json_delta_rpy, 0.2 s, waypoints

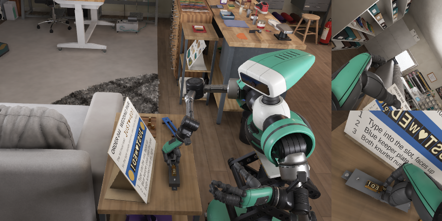R 497 41 50, -20 12 -97, 97 -10 -21, 3, tips 15 33 124, 16 59 126, 6 44 68, -10 41 61, -21 40 55. L 401 446 377, 65 -75 11, -76 -65 1, 96, tips 15 12 123, 21 -106 124, 4 -106 125, -13 -107 122, -28 -104 102. Base. Camera 678 1100 1029, -10 -84 -54, -99 9 6

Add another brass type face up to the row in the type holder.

{"right": {"position": {"x": 1.1, "y": -0.5, "z": -2.0}, "rotation": {"roll": 0.0, "pitch": -0.1, "yaw": 0.1}, "grip": 0.00, "thumb": {"thumb_x": -0.3, "thumb_y": 3.8, "thumb_z": -0.8}, "index": {"index_x": 0.5, "index_y": -3.7, "index_z": -1.1}, "middle": {"middle_x": -0.1, "middle_y": -0.1, "middle_z": 0.5}, "ring": {"ring_x": -0.1, "ring_y": 0.1, "ring_z": -0.3}, "little": {"little_x": 0.8, "little_y": -0.7, "little_z": 0.5}}, "left": {"position": {"x": -0.2, "y": -0.2, "z": 0.1}}}
